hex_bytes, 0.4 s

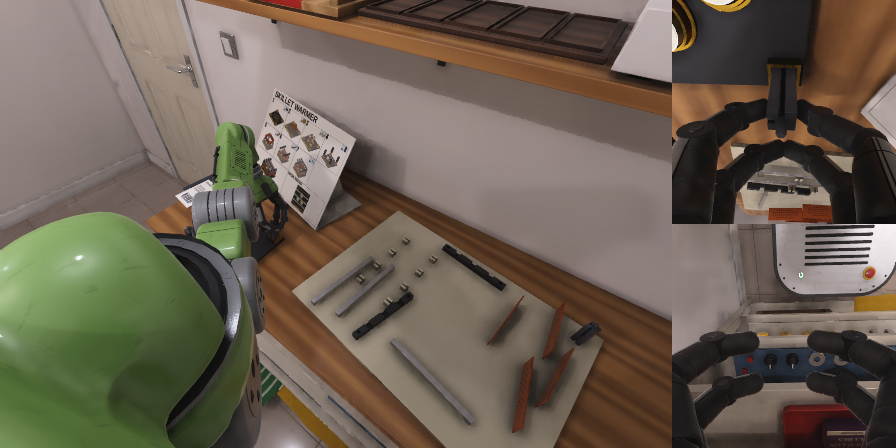R 238 831 -93, 1 100 0, -78 0 63, 34, tips 19 -25 130, 18 25 131, -18 25 131, -18 -25 130. L -169 642 614, 30 91 -27, 64 1 77, 15, tips 19 14 146, 18 -17 146, -18 -5 143, -18 5 143. Base. Head 39 46. Camera 1598, 0 72 70, 100 0 0

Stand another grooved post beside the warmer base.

800800800800800800BBC8008008008008008008008008008008008008057FC80C800800800DCB8019658B38005F792180069C8E58009608E0800800800800800
